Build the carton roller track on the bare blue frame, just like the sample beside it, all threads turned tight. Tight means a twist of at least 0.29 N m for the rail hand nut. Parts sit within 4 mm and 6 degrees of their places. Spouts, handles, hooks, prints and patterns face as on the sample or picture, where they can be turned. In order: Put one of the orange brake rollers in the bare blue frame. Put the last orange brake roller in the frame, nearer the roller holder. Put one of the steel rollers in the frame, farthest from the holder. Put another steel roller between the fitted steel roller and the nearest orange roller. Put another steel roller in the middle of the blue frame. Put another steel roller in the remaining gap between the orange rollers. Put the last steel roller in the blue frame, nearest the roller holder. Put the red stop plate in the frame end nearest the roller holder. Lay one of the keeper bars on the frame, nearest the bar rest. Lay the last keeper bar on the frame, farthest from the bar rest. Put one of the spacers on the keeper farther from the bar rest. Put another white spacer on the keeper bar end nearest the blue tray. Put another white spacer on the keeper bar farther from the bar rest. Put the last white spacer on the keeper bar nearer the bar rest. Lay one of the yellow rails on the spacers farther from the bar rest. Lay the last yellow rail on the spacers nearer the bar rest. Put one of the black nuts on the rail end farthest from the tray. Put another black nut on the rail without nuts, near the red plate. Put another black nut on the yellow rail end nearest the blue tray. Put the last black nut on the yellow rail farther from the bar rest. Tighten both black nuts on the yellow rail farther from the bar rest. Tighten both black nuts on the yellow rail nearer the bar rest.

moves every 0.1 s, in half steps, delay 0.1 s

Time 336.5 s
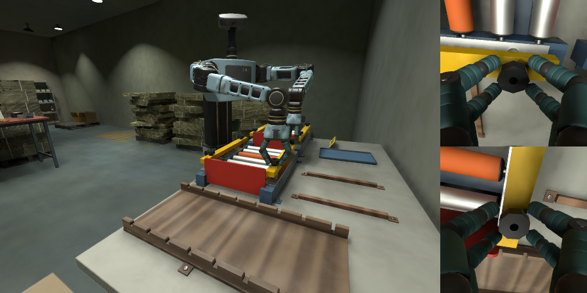C517 R549566414500600500595500468030t519477630i519523631m481523631r481478631e486493455 L589566482500600500544500590033t519525631i519476631m481475632r481524631e623484546

R499498502500494500500 L501498503500492500500i500501500m500502500r500499500
R499498502500456500500 L500498504500456500500t500499500
R500498504500414500500 L500498504500414500500i500501500m500501500
R500498504500382500500 L500498504500384500500
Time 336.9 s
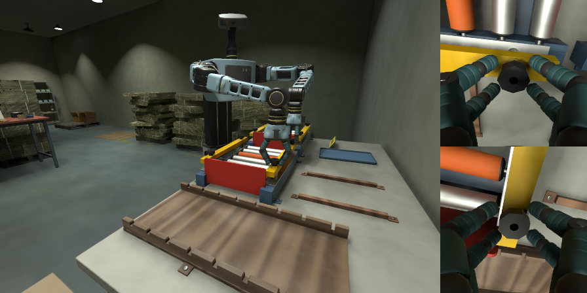C517 R549566414500600500598500480031t519476631i519523631m481524631r481477631e486493455 L589566482500600500533500595031t519524631i519476631m481476631r481524631e623484546

R500498504500370500500 L499500502499370502500
R498498503500366500500 L499500502499366502500
R498498503500364500500 L499498502499364502500
R499498502500364500500 L501498503500364500500
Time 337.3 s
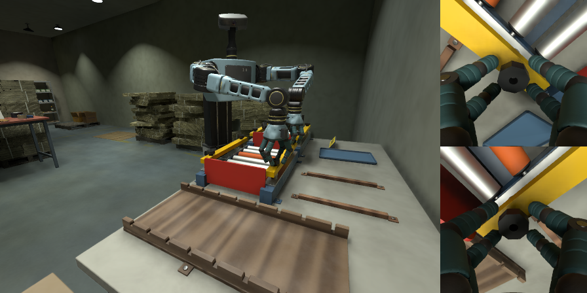C517 R549566414500600500591500542031t519476631i519523631m481524631r481477631e486493455 L589566482500600500470500595031t519523631i519476631m481477631r481524631e623485546

R501498503500364500500 L501498503500364500500
R501498503500364500500 L500500504500364500500
R500498504500364500500e506494501 L498500503499362502500
R498498503500362500500 L498500503497362501500
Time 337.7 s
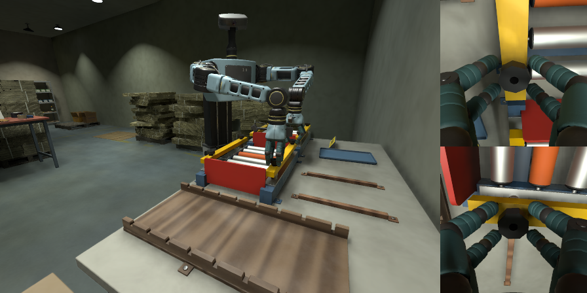C517 R549565414500600500534500594031t519476631i519523631m481524631r481477631e486493455 L589566482500600500411500546031t519523631i519476631m481477631r481524631e623485546

R498496503500362500500 L499498502497364501500e498496496
R498498503500364500500 L501498503500364500500
R498498503500364500500 L501498503500364500500
R498498503501364498500 L500498504500364500500
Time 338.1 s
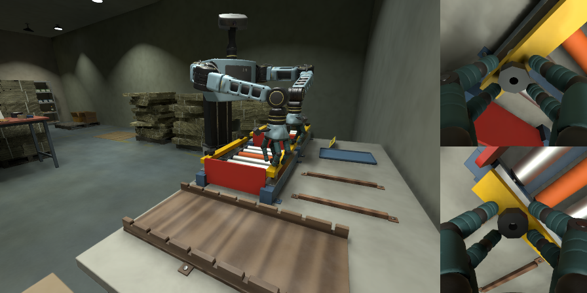C517 R549565414500600500449500586031t519476631i519523631m481524631r481477631e486492455 L589566482500600499408500460031t519523631i519476631m481477631r481524631e623485547

R501498503501364498500 L498498503499364502500
R501498503500364500500 L498498503499364502500
R500498504500364500500 L499500502499364502500
R498498503500364500500 L501500503500364500500
